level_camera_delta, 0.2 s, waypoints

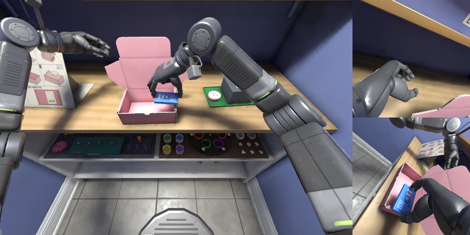R -32 300 374, 2 99 15, -99 1 11, 80, tips 15 1 125, 24 96 126, 7 96 125, -10 42 56, -22 41 51. L -279 210 532, 82 54 20, 23 0 -97, 29, tips 15 -25 125, 21 -69 125, 4 -69 125, -12 -70 122, -27 -71 109. Base. Head 0 40. Camera 1267, 0 76 65, 100 0 0

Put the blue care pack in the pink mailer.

R445510504500500501486t501511501i499493501m500495500r500500500l500500500 L500500500500501500501t500500500i500501500m500501500r500500500l500500500 B500500500 E501499
